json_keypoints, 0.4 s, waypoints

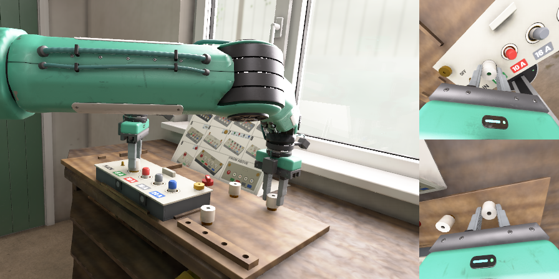R 729 -346 829, 1 0 -100, -1 -100 0, 33. L 517 -9 872, 0 0 -100, -76 -65 0, 32. Base. Camera 40 -778 1145, 69 69 -21, 71 -70 8
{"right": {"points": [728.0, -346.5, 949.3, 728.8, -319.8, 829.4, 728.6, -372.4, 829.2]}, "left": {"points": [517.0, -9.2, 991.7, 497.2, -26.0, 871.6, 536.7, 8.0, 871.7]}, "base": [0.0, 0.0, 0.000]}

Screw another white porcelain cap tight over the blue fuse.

{"right": {"points": [727.8, -346.4, 949.2, 728.6, -336.0, 829.2, 728.5, -356.2, 829.2]}, "left": {"points": [515.9, -8.5, 991.8, 506.5, -11.7, 871.8, 525.1, -4.6, 871.8]}}
